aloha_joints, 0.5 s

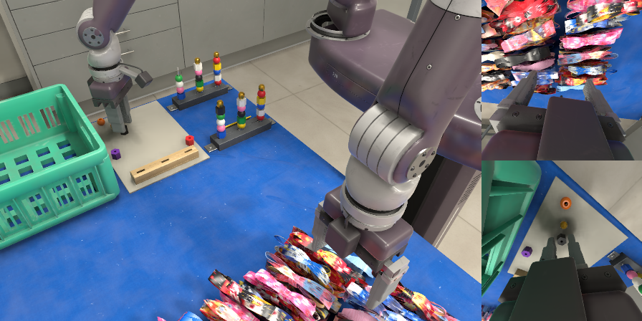R joints 27 48 31 61 0 40 17, 488 -408 34, 0 0 -100, -70 -72 0, 26. L joints -2 17 30 113 0 19 2, 373 179 107, 0 0 -100, 0 -100 0, 94. Torso joints 769. Base. Camera 650 329 566, -41 -61 -68, -83 56 0
[-0.030, 0.304, 0.531, 1.967, 0.001, 0.339, 0.030, 1.00, 0.474, 0.837, 0.543, 1.072, 0.002, 0.692, 0.295, 0.28, 0.769, 0.000, 0.000, 0.000]

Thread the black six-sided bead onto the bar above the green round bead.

[-0.030, 0.304, 0.532, 1.967, 0.000, 0.339, 0.030, 1.00, 0.473, 0.874, 0.545, 1.052, 0.002, 0.671, 0.296, 0.28, 0.769, 0.000, 0.000, 0.000]
